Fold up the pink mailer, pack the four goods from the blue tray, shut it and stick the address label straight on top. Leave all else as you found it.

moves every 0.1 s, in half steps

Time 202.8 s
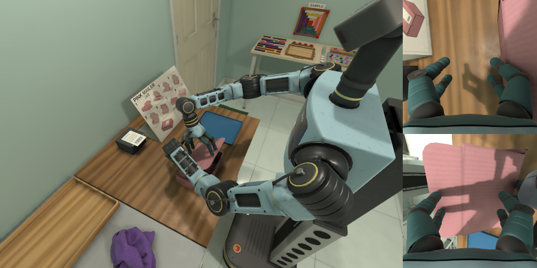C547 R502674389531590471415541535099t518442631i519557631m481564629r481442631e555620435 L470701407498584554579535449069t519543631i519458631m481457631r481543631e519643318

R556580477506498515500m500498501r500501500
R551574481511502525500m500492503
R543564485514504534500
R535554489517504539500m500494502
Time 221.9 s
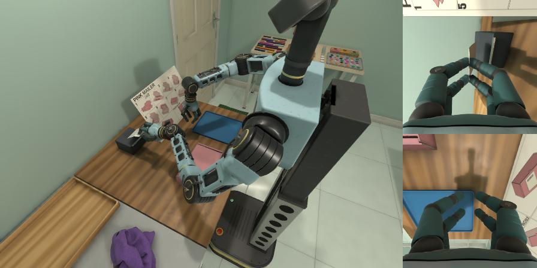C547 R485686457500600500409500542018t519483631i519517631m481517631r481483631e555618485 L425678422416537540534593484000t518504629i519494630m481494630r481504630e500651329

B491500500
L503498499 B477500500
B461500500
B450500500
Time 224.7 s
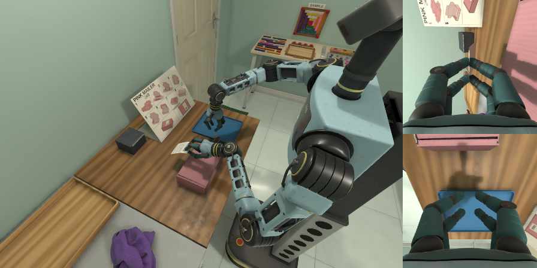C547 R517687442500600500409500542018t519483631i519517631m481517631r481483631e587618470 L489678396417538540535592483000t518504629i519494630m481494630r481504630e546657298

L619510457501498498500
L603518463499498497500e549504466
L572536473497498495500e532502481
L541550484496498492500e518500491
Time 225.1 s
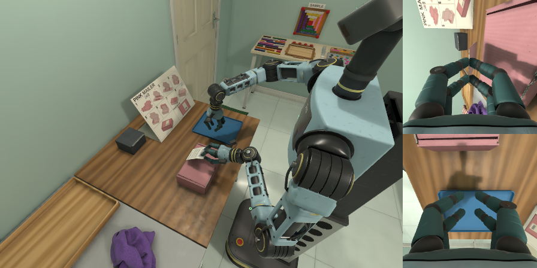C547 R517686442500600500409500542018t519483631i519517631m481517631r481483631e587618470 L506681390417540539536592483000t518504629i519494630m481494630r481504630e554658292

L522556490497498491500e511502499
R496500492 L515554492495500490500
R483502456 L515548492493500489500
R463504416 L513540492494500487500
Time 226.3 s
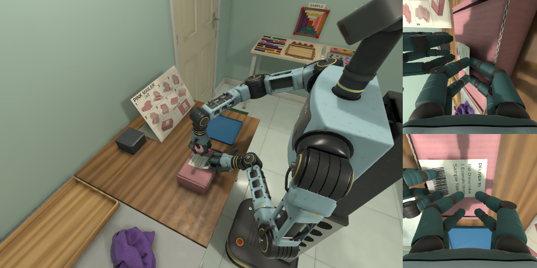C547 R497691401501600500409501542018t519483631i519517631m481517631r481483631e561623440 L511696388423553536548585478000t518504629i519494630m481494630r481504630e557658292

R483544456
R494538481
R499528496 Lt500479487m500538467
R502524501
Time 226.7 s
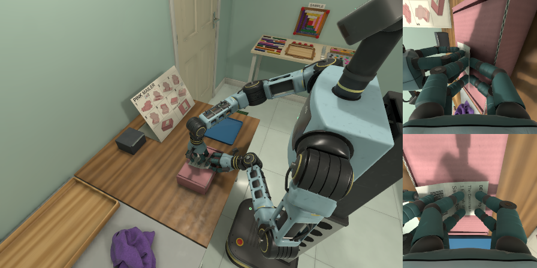C547 R495697395501600500409501542017t519483631i519517631m481517631r481484631e559625432 L511696388423553536548585478000t518504629i519494630m481494630r481504630e557658292

R502520501
Rt500500501
Rt500501500i500496499m500496499r500502500
Rt500504499i500491497m500491497r500507498
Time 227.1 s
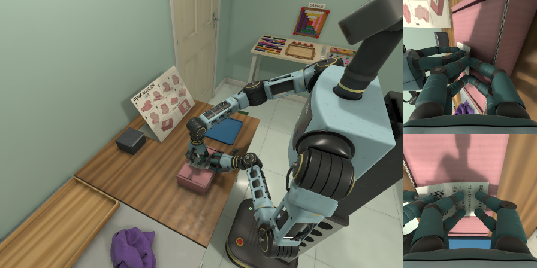C547 R495698395500600500409501542017t519483630i519516631m481516631r481484630e559625432 L511696388423553536548585478000t518504629i519494630m481494630r481504630e557658292

Rt500506498i500489496m500489496r500509497
Rm500492497
Rt500501500i500498499m500498499r500503499 Lt500489494i500521487m500522486r500481489
Rt500498502i500503501m500503501r500498501 L502496501t500501500i500501500m500501500r500501500
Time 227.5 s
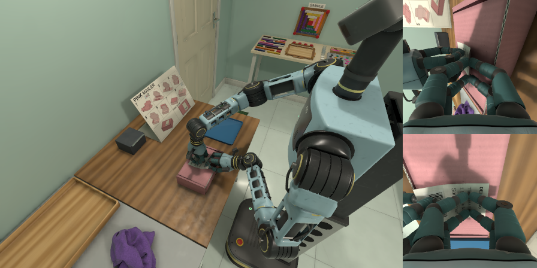C547 R495699395500600499409501542000t518490627i519507627m481507627r481492627e559626431 L511696388423553536548585478000t518504629i519494630m481494630r481504630e557658292

Rt500496503i500505502m500505502r500496502 L502494501t500502500i500498500m500498500r500502500
Rt500495503i500506503m500506503r500495503 Lt500504500i500496500m500496500r500504500
R503510503502500501500m500506503r500495503 L504494499t500506500i500493500m500493500r500507500
Ri500506502r500494502 L508496496t500508500i500494500r500508500
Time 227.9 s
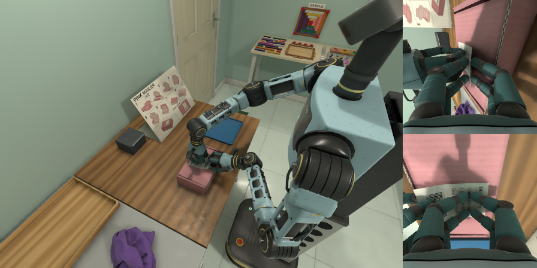C547 R495698395500600500409500542003t518490628i519509628m481509628r481491628e559626432 L510695388423553536548585478003t518509630i519490630m481490631r481509630e557658292

Rt500495502m500506502r500494502 L512498496t500507500r500508500
Ri500506502 L513498494t500505500
Rm500506502 L517498493t500503501i500499501r500503500
Rt500496502r500495502 L517498493t500499500i500503500m500504499r500496499
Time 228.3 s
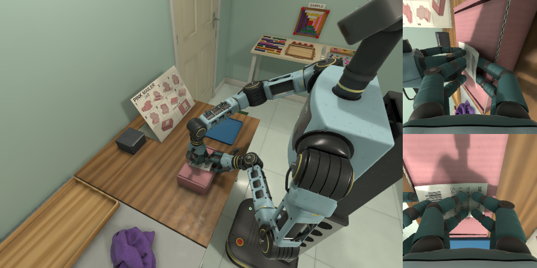C547 R495698395500600500409500542006t518488629i519511629m481510629r481489629e559626432 L511695387423552536548585478015t518517631i519486631m481486631r481517631e557658292

Rt500496502 L519498494t500493498i500510497m500511496r500488496
Rm500505502 L517498493t500488495i500516493m500517493r500481492
L517498493i500512494m500512494r500486494
L515500494t500496499i500504498m500505498r500494498
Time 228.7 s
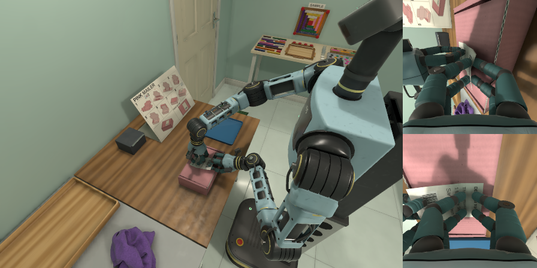C547 R495698395500600500409500542009t518486630i519511629m481511629r481486630e559626432 L513695387423552536548585478000t518510629i519496627m481495628r481508629e558658291

Rt500499501i500502502m500502502r500499501 L515500494t500499500i500499501m500502500r500498500
L515498492t500501501i500497502m500500501r500500501
Rr500500501 L515498492t500501501i500496502m500499501r500501500
L515498494t500502501i500496502m500498501r500501500
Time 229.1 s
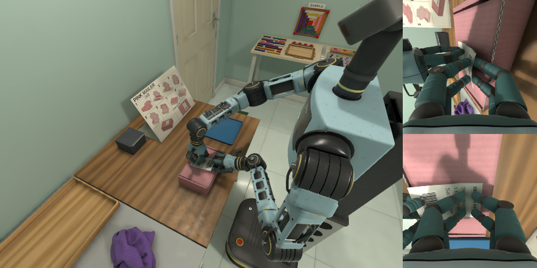C547 R495698395500600500409500542009t518485630i519510629m481510629r481485630e559625432 L514695386423552536548585478002t518511630i519494629m481494629r481510631e559658290

L515498494t500499500i500498501r500499499
L517498493i500499501m500498501
L517498493t501499500i500499501r500499500
L517498493
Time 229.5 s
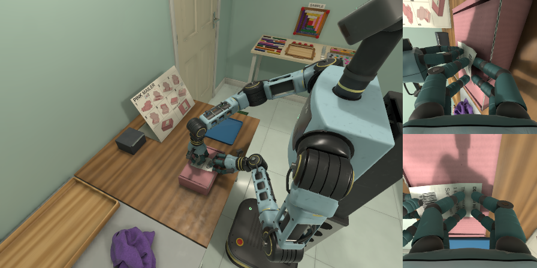C547 R495698395500600500409500542010t518484631i519510629m481510629r481485630e559625432 L515695386423552536548585478005t518512631i519491630m481493630r481511631e560658290

Rt500500501i500506501m500506501r500499500 L515498492m500499501
L517498493i500499500r500499499
hold
Lt500498499i500501500m500501500r500498499
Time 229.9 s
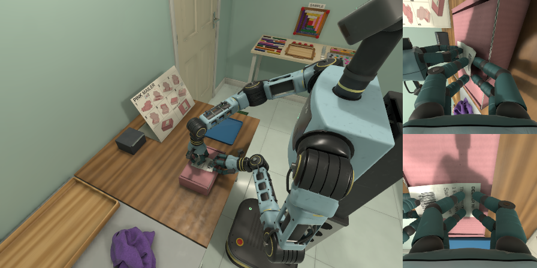C547 R495698395500600499409500542012t518484631i519513629m481512629r481485630e560625432 L517695385423552536548585478006t519512632i519490630m481492631r481512632e560658289

Lr500497499
hold
hold
hold
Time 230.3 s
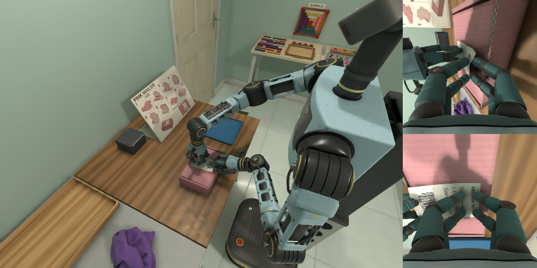C547 R495698395500600499409500542012t518485631i519513629m481512629r481485630e560626432 L517695385423552536548585478004t518511631i519491631m481492631r481510632e560658289

R501516504
R501518504 Lt500502500i500497500m500497500r500502499
L500500500t500506500i500492500m500492500r500507500
L503500499t500508500i500490500m500489500r500510500
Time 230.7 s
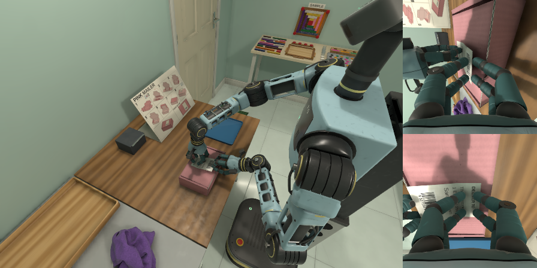C547 R495698394500600499409500542012t518485631i519513629m481513629r481485630e560626432 L518695384423553536548585478008t519513631i519489631m481490631r481511631e561658289

R501520504 L505500497t500507500i500492500m500491500
L505500497r500505500
L505500497
L505500497
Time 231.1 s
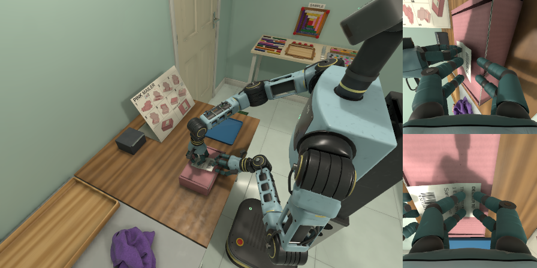C547 R495698395500600499409500542012t518485630i519514629m481513629r481485630e559626432 L519695384423552536548585478022t519520631i519481631m481481631r481519631e561658289

L505500497
L505498497
L505498497
L505498497
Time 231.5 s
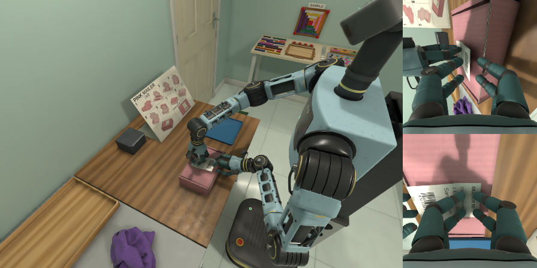C547 R495698395500600499409500542012t518485630i519514629m481513629r481485630e559626432 L520694383423553536548585478023t519520631i519481631m481481631r481519631e562658288

L505500497
L505500497
Le494500498
L503502497
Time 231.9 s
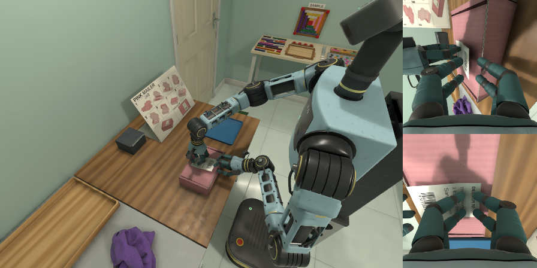C547 R495698395500600499409500542012t518485630i519514629m481513629r481485630e559626432 L522694383423553536548585478023t519520631i519481631m481481631r481519631e562658287

L503502499
L505502497
hold
hold
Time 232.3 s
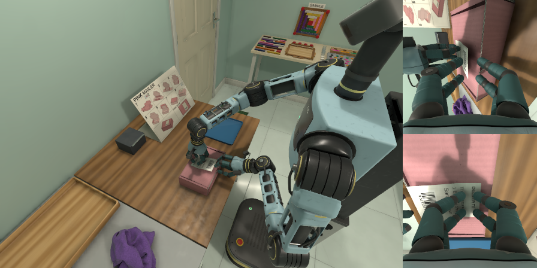C547 R495698395500600499409500542012t518485630i519514629m481513629r481485630e559626432 L522694382423552536548585478023t519520631i519481631m481481631r481519631e562658287

hold
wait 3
L495502503
hold
L495502503
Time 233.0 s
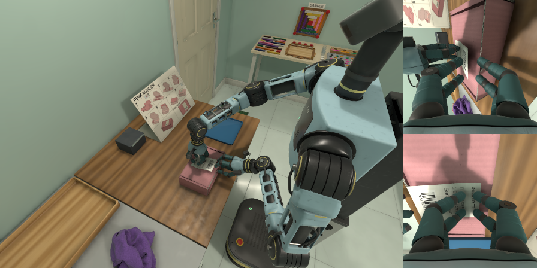C547 R495698395500600499409500542012t518485630i519514629m481513629r481485630e559626432 L522694382423553536548585478023t519520631i519481631m481481631r481519631e562658287

hold
L497502501
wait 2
L515482480496498492500t500508500i500492500m500492500r500508500
R501516504 L525466458494498487500t500511500i500488500m500488500r500512500
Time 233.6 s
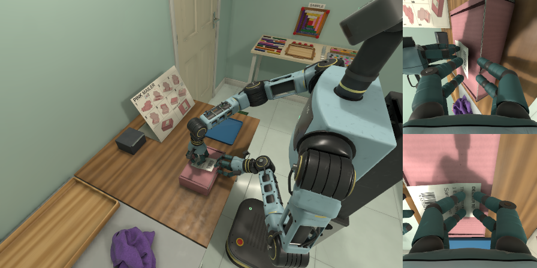C547 R495698395500600499409500542012t518485630i519514629m481513629r481485630e559626432 L523694382423553536548585478026t519522631i519479631m481479631r481521631e562657287

R501502503 L509464427494498487500
R506488500503498499500t500499500i500502501 L478474408495498490500t500505500m500494500
R520478492 L450484397496498492500i500497500e460446405
R537472483m500501501 L440486394497498495500e448432403
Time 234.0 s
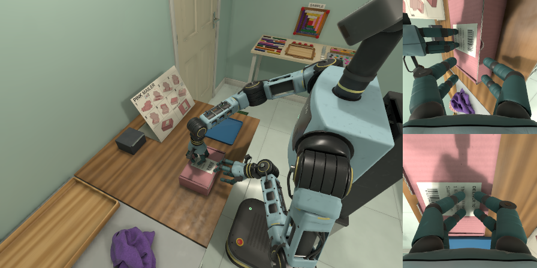C547 R495697394500600500409500541014t518485631i519515630m481515630r481485630e560626433 L521689369427560533555580476045t519531631i519469631m481470631r481531631e560652274

R554474476t500499500i500502501m500502501r500499501 L433486396496500494500
R566482471e518504535 L427486402494500492500
R568492472e518508529 L413486412494500487500
R561502474e518510523 L404484422492498485500
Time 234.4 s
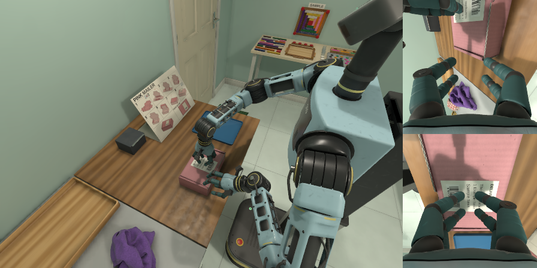C547 R505693390499600501409499541017t518484631i519516631m481517631r481484631e563626439 L509687352430564532558577474046t519531631i519469631m481469631r481531631e550639259

R544514483e513512511 L399484429491498482500
R526524492 L399484431491498482500
R513528498 L399484431491500482500
R506528500 L402486432491500482500
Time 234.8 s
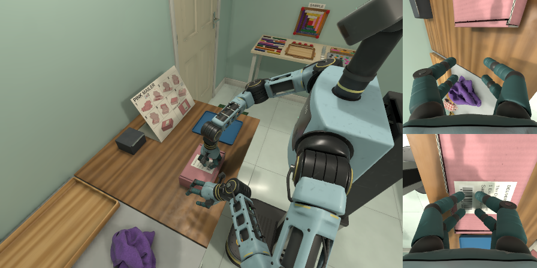C547 R510696388500600501409500541017t518484631i519517631m481517631r481484631e564628440 L493686340437572529566569470046t519531631i519469631m481469631r481531631e539623252

R504520501 L430488451
hold
L490494492
R504506501
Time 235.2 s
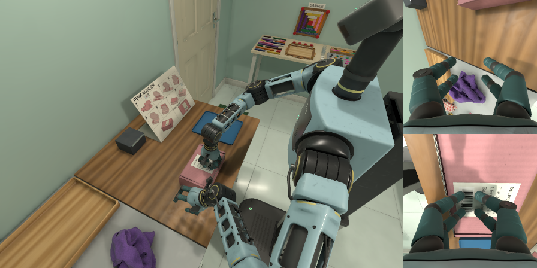C547 R510698388500600500409500541016t518484631i519516631m481516631r481484631e565629439 L484684334441576527570565469046t519531631i519469631m481469631r481531631e535615250

hold
Ri500501501
L502500501
Rm500501501
Ri500502501 L504498499
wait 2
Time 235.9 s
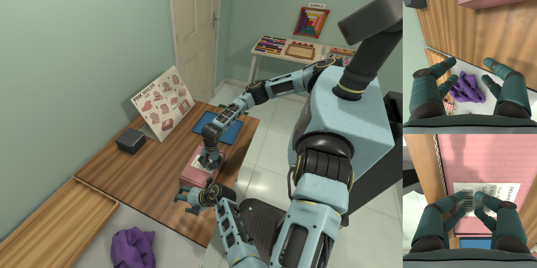C547 R510698388499600501409499541016t518484631i519516631m481516631r481484631e565629439 L484684334441576527570565469046t519531631i519469631m481469631r481531631e535615250

L504500501
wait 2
Ri500503502
R504490501t500488500i500515501m500514501r500489500
R504458501t500482501i500525501m500524501r500482500
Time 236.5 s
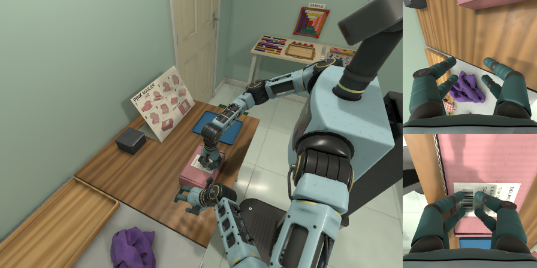C547 R510698387500600501409499541021t518481631i519518631m481518631r481482631e565629439 L484684334441576527570565469046t519531631i519469631m481469631r481531631e535615250

R510428516i500526500m500524500
R523414539t500492500i500510499m500509499
R540424570i500499499m500500499
R556444599m500496500e555472596
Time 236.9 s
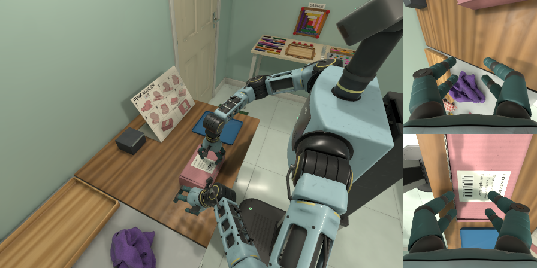C547 R513686392499600500409499541056t518466631i519538631m481537631r481466631e567625447 L484684334441576527570565469046t519531631i519469631m481469631r481531631e535615250

R565462616i500496500m500497500e572474602
R570470626e584472602
R572474627e593470594
R572476627
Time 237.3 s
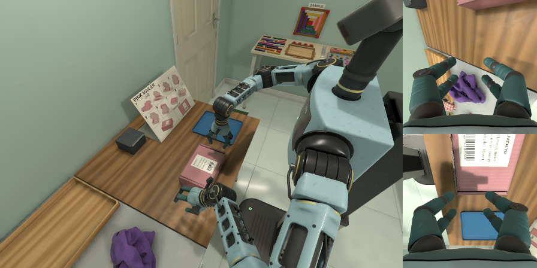C547 R523681412499600500409499541053t518466631i519534631m481534631r481466631e580621464 L484684334441576527570565469046t519531631i519469631m481469631r481531631e535614250

R572476627
R572476627
R563480609
R542486571
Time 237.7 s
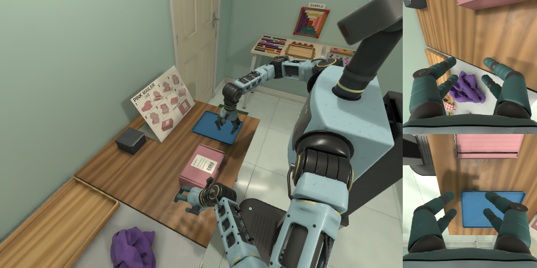C547 R534677432499600500409499541052t518466631i519534631m481534631r481466631e597615475 L484684334441576527570565469046t519531631i519469631m481469631r481531631e535614250

hold
hold
R501498503
R502498501500500500500
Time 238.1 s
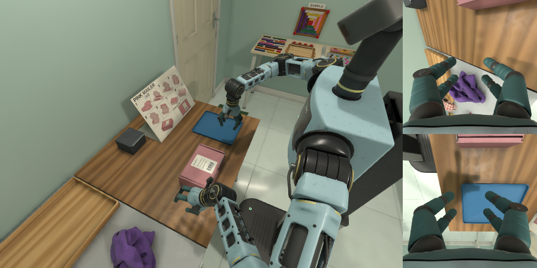C547 R536676436500600500409500541052t518466631i519534631m481534631r481466631e601614477 L484684334441576527570565469046t519531631i519469631m481469631r481531631e535615250

hold
hold
hold
hold
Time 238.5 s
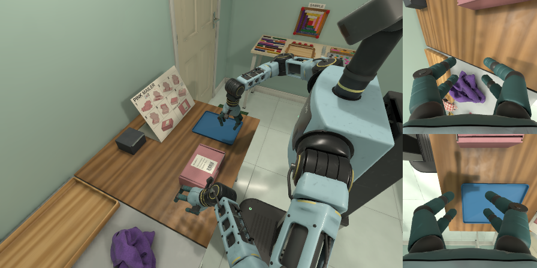C547 R536676436500600500409500541052t518466631i519534631m481534631r481466631e601614477 L484684334441576527570565469046t519531631i519469631m481469631r481531631e535615250

hold
hold
hold
hold
